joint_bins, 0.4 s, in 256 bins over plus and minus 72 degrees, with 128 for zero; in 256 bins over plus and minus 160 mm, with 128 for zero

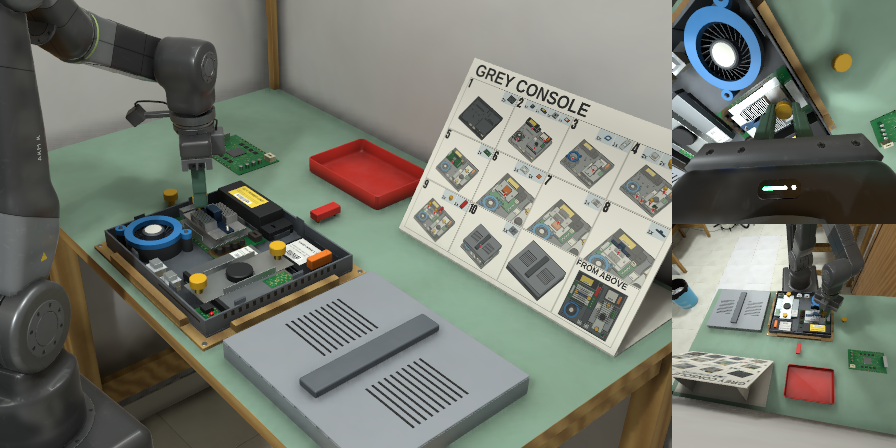R joints -24 21 98 0 61 -119, 451 100 56, 0 0 -100, 61 80 0, 23. Torso joints 300. Base. Camera -286 -892 734, 63 58 -52, 68 -73 0

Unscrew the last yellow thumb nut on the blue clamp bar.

128 128 128 128 128 61 0 128 128 128 128
